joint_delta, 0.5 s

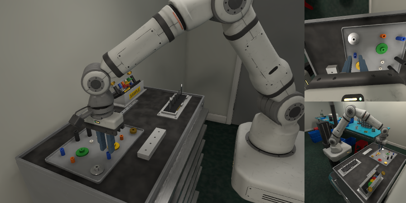R joints -34 33 90 0 57 -54, 538 327 48, 0 0 -100, 100 -3 0, 20. Torso joints 517. Base. Camera 207 726 457, 36 -81 -46, -92 -40 -2

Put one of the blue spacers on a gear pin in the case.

R501508510501480499500 B500500500
